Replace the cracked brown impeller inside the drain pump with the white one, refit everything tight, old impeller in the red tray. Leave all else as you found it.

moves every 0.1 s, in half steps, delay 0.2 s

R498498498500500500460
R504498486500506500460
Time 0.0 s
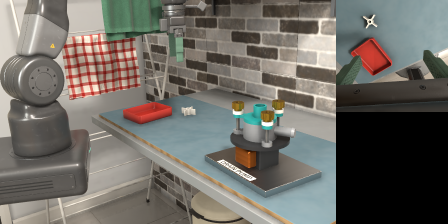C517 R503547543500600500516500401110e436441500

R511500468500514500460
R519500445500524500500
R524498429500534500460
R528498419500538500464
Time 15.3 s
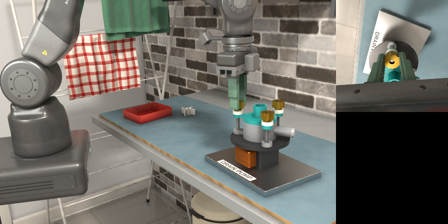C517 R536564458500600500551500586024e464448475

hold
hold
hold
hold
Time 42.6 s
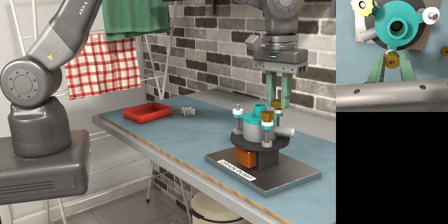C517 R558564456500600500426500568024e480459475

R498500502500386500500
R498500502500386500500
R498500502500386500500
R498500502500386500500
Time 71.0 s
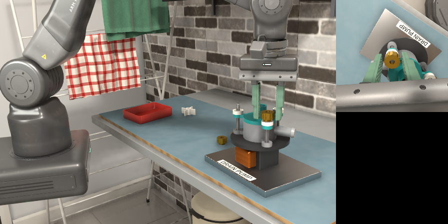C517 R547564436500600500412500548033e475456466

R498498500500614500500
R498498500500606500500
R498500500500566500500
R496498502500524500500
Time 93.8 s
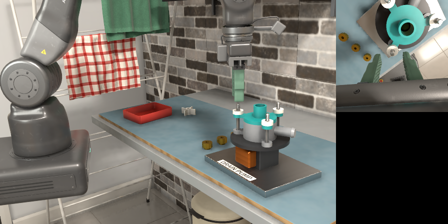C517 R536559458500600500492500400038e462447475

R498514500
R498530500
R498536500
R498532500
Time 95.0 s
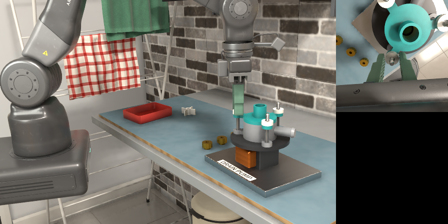C517 R536567458500600500492500400023e466450475

hold
R498488500
R498478500
R498466500
R500460506
R507460526
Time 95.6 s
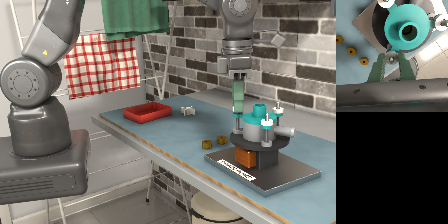C517 R536564458500600500492500400023e465449475

R515468550
R520490575
R518516592
R507538596
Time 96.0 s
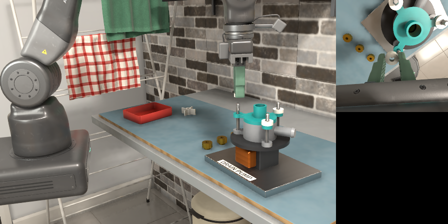C517 R538557463500600500492500400023e462447478

R494552590
R484562584
R482566583
R480566583
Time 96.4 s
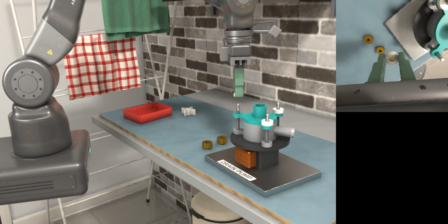C517 R540564482500600499492499400023e466450486

R480566581
R484572574
R486578562
R491578538
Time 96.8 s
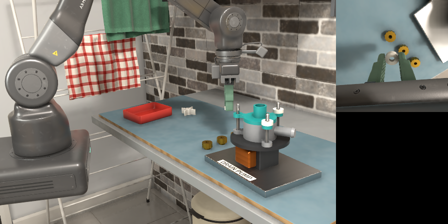C517 R536578500500600499492499400023e471454496

R494570514
R498550500
R498528498502500500515
R498510498
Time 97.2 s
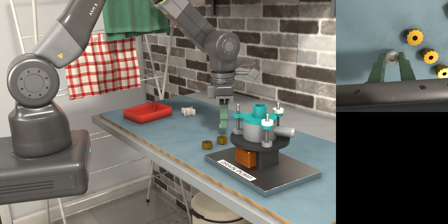C517 R534595509500600500492500400023e479462504

hold
hold
hold
R498500500
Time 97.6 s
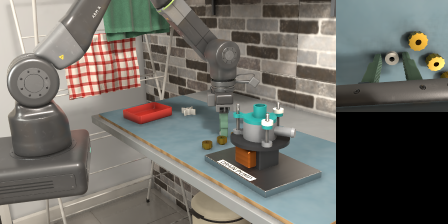C517 R534599509500600500492500400038e481464504

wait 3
R498478498
R500454496
R502428486
R505416472
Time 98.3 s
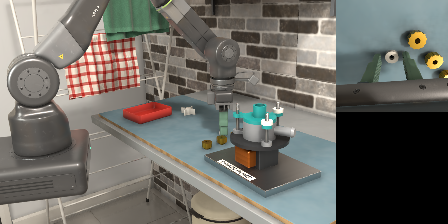C517 R534596509500600500492500400038e480464504

R509416448
R514424428
R516430418
R516432416
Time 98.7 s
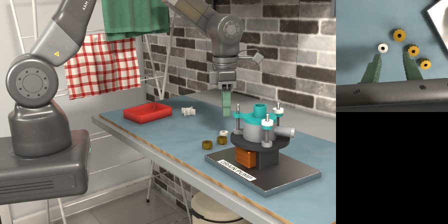C517 R536579501500600501492501400038e472455497

R516432416
R518434417
R528442415
R542454415
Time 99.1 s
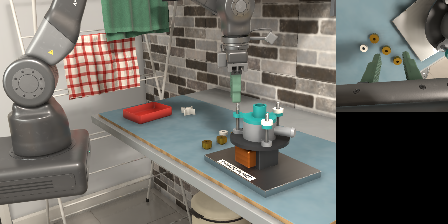C517 R540565483500600501492501400038e467450487

R556472416
R564488422
R560500434
R547504449498500498500
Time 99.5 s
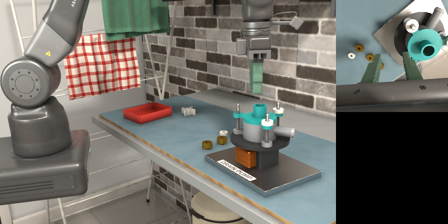C517 R550557465500600501493501400038e469451479

R525508471
R508512492
hold
R498502502
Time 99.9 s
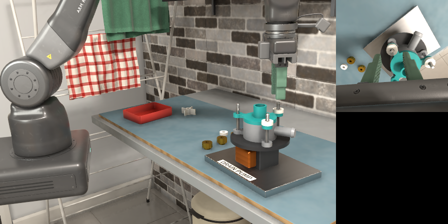C517 R558558456500600500492500400038e478457475

hold
hold
R498514500
R498528500
R498536500
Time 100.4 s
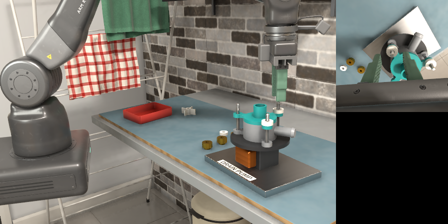C517 R559559456500600500492500400038e478457475

R498532500
R498518500
hold
hold
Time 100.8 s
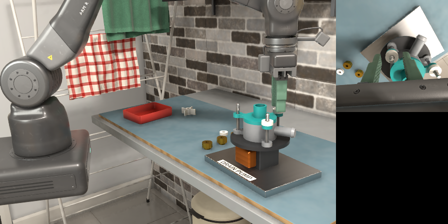C517 R559566456500600500492500400038e481460475

R498498502500500500462
hold
hold
hold
hold
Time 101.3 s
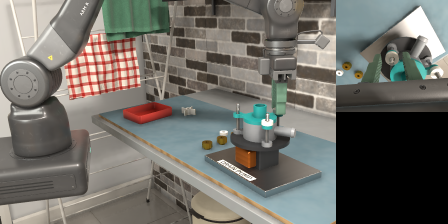C517 R559567456500600500492500400027e481460475

hold
R498490500
R496478500
R496464500
R496458502
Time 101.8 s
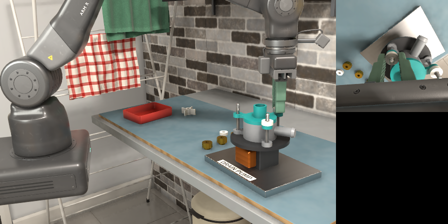C517 R559565456500600500492500400023e481460475

R480460515
R459466529
R435478546
R421494556
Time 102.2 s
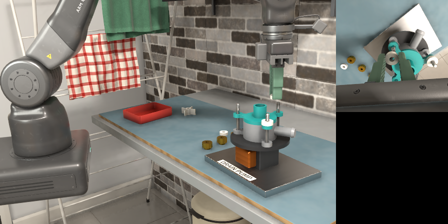C517 R556558458500600500492500400023e477456475

R420510564
R426522568
R440540572
R454554571
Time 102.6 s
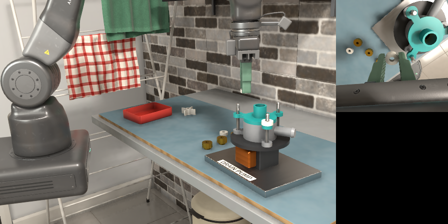C517 R540557470500600500492500400023e464449480

R462564571
R466566571
R466566571
R468568569
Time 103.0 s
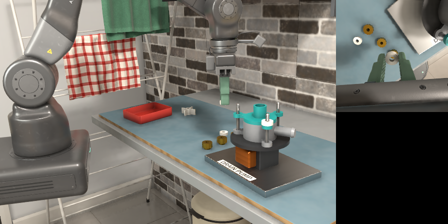C517 R531570485500600500492500400023e462448486

R472574561
R475580551
R485576528
R492566510
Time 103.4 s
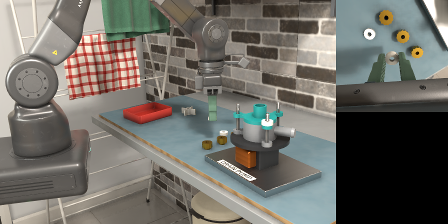C517 R525585499500600500492500400023e467452495

R498546500
R498526500500500500515
R498510498
hold
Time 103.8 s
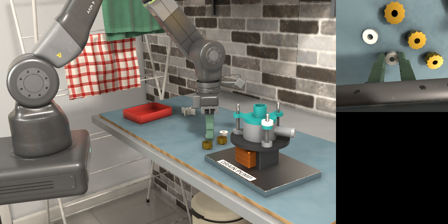C517 R524598502500600500492500400023e476459501

hold
hold
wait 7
R500478498
R500456496
